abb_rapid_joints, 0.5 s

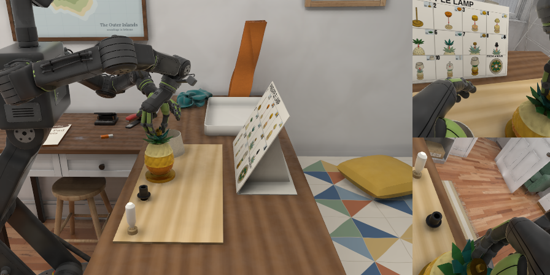R joints 108 17 -116 82 -53 106 27, 428 -106 178, 1 -1 -100, -86 -51 0, 20, tips 13 28 124, 24 63 125, 6 64 125, -10 43 56, -22 42 51. L joints 39 47 -43 124 63 -54 63, 427 69 168, -16 -73 -66, -98 21 0, 96, tips 15 25 115, 21 -119 116, 4 -119 117, -13 -120 113, -28 -115 94. Torso joints 464. Base. Camera 458 -1341 650, 10 92 -38, 99 -11 -1
T_ROB_R: MoveAbsJ [107.7,17.2,-115.7,81.6,-53.3,105.5,26.8], vmax, fine, tool0;
T_ROB_R: g_MoveTo 20.3;
T_ROB_R: Set_thumb [13.3,28.0,124.5];
T_ROB_R: Set_index [23.5,63.1,124.9];
T_ROB_R: Set_middle [5.9,63.6,124.9];
T_ROB_R: Set_ring [-10.2,43.0,56.0];
T_ROB_R: Set_little [-21.9,41.6,51.0];
T_ROB_L: MoveAbsJ [38.7,46.6,-42.9,123.9,62.6,-54.2,62.9], vmax, fine, tool0;
T_ROB_L: g_MoveTo 96.0;
T_ROB_L: Set_thumb [15.2,25.2,115.1];
T_ROB_L: Set_index [20.9,-118.9,116.4];
T_ROB_L: Set_middle [4.1,-119.4,116.8];
T_ROB_L: Set_ring [-12.6,-119.9,113.3];
T_ROB_L: Set_little [-27.7,-115.2,94.0];
Set_torso [463.9];
Set_base [0.0,0.0,0.0];

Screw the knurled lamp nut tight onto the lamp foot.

T_ROB_R: MoveAbsJ [108.4,32.3,-118.2,84.7,-34.3,81.1,73.7], vmax, fine, tool0;
T_ROB_R: g_MoveTo 5.4;
T_ROB_R: Set_thumb [18.0,45.0,119.5];
T_ROB_R: Set_index [22.5,57.0,122.9];
T_ROB_R: Set_middle [5.6,57.4,122.6];
T_ROB_R: Set_ring [-10.6,42.5,55.6];
T_ROB_R: Set_little [-21.5,41.5,51.0];
T_ROB_L: MoveAbsJ [32.9,27.8,-49.0,108.4,56.5,-41.6,58.2], vmax, fine, tool0;
T_ROB_L: Set_thumb [15.1,25.4,115.0];
T_ROB_L: Set_middle [3.9,-119.4,116.6];
T_ROB_L: Set_ring [-12.6,-119.4,113.3];
T_ROB_L: Set_little [-28.0,-116.4,92.9];
Set_base [0.1,0.0,0.0];
